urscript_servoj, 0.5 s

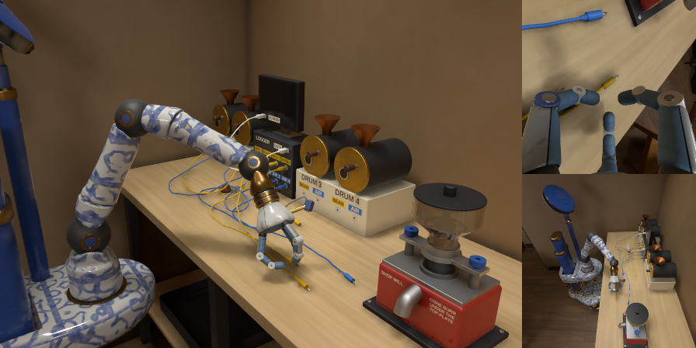R joints 12 21 -35 98 -24 41 122, 400 -440 42, 0 -62 -79, -87 -39 31, 30, tips 0 -23 133, 20 11 132, -20 11 132. Torso joints 277. Base. Camera -171 -1165 599, 52 78 -34, 83 -56 -1
servoj([0.2138, 0.3578, -0.6075, 1.7090, -0.4220, 0.7093, 2.1377])
rq_move(202)
set_thumb([0.000, -0.023, 0.133])
set_index([0.020, 0.011, 0.132])
set_middle([-0.020, 0.011, 0.132])
set_torso([0.277])
set_base([0.000, 0.000, 0.0000])

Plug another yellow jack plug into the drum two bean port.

servoj([0.2645, 0.4782, -0.6036, 1.6398, -0.3679, 0.6894, 2.1637])
rq_move(221)
set_thumb([0.000, -0.018, 0.132])
set_index([0.016, 0.009, 0.132])
set_middle([-0.016, 0.009, 0.131])
